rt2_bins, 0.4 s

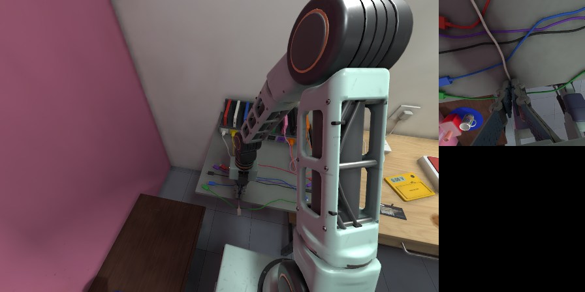R 328 154 22, -14 -2 -99, 14 -99 0, 2. Base. Camera -5 154 696, 63 16 -76, 24 -97 0

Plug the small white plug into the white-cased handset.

0 129 125 153 128 128 134 255 128 128 128
